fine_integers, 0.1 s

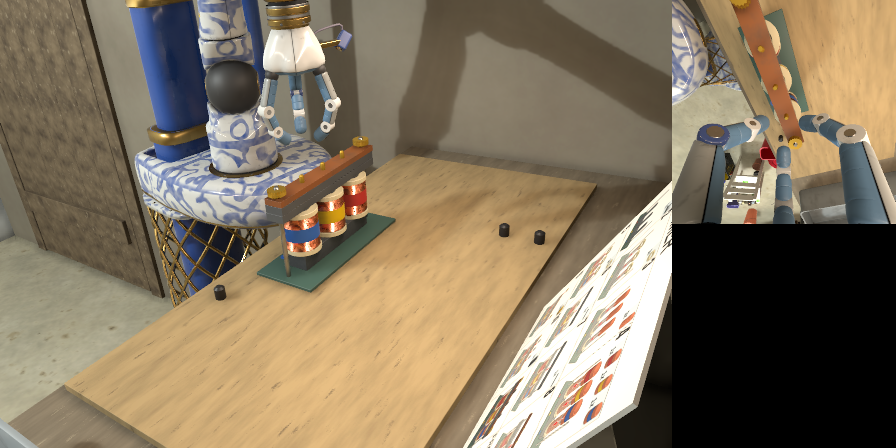R 414 -128 236, 0 -1 -100, 79 -62 1, 40, tips 0 -28 147, 24 14 147, -25 14 146. Base. Camera 1045 -655 498, -66 60 -46, 70 71 -9
41367,-12820,23569,28203,13678,-14,3972,0,-2762,14662,2399,1428,14657,-2451,1361,14642,0,0,0

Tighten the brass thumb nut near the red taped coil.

40975,-10883,23649,24444,19706,-95,3944,0,-2746,14684,2344,1464,14670,-2470,1326,14656,-3,7,0
